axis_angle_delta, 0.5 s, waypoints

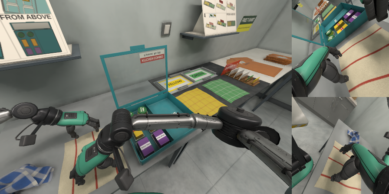R 232 156 90, 0 3 -100, -38 92 2, 88, tips 15 -5 124, 24 98 126, 6 98 126, -10 40 66, -22 39 60. L 385 276 65, 0 0 -100, -46 89 0, 70, tips 15 -4 125, 24 -89 125, 7 -89 125, -10 -40 66, -22 -39 59. Base. Head 0 33. Camera 151 0 489, 75 0 -66, 0 -100 0

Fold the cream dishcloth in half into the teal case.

right position: -1.4 3.8 -2.3; rotation: -0.08 0.00 1.00 4.8; thumb: 0.0 0.0 0.1; index: 0.0 0.0 0.0; middle: 0.0 0.0 0.0; ring: 0.0 0.0 0.0; little: 0.1 0.0 0.0
left position: 0.0 0.0 0.0; rotation: -0.92 -0.39 0.08 0.1; gripper: 7.0; thumb: 0.0 -0.1 0.0; index: 0.0 0.0 0.0; middle: 0.0 0.0 0.0; ring: 0.0 -0.1 -0.1; little: 0.0 0.0 0.0
base: 0.0 0.0 0.0
